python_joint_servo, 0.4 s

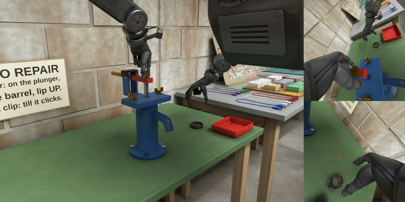R joints 75 56 -109 90 64 -22 22, 547 -260 125, 0 0 -100, 87 49 0, 76, tips 12 -6 105, 20 81 107, 5 85 105, -8 34 55, -18 33 50. L joints 111 36 -125 118 64 -35 52, 475 55 289, -1 2 -100, -71 70 2, 28, tips 13 -11 104, 13 -67 106, 6 -36 62, -8 -34 55, -18 -33 50. Torso joints 800. Base. Camera -193 462 414, 81 -52 -27, -55 -84 -2
right.servo_j([1.306, 0.972, -1.908, 1.571, 1.126, -0.392, 0.383])
right.gripper.move(0.076)
right.move_thumb(0.012, -0.006, 0.105)
right.move_index(0.020, 0.081, 0.107)
right.move_middle(0.005, 0.085, 0.105)
right.move_ring(-0.008, 0.034, 0.055)
right.move_little(-0.018, 0.033, 0.050)
left.servo_j([1.944, 0.636, -2.189, 2.063, 1.117, -0.610, 0.909])
left.gripper.move(0.028)
left.move_thumb(0.013, -0.011, 0.104)
left.move_index(0.013, -0.067, 0.106)
left.move_middle(0.006, -0.036, 0.062)
left.move_ring(-0.008, -0.034, 0.055)
left.move_little(-0.018, -0.033, 0.050)
torso.move(0.800)
base.move(0.000, 0.000, 0.000)

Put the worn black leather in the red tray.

right.servo_j([1.142, 0.824, -1.940, 1.315, 1.078, -0.207, 0.403])
right.gripper.move(0.077)
right.move_index(0.020, 0.085, 0.105)
right.move_little(-0.018, 0.033, 0.049)
left.servo_j([2.019, 0.717, -2.118, 2.179, 1.076, -0.814, 1.156])
left.gripper.move(0.030)
left.move_thumb(0.013, -0.009, 0.104)
left.move_index(0.013, -0.069, 0.106)
left.move_little(-0.017, -0.033, 0.050)
torso.move(0.801)
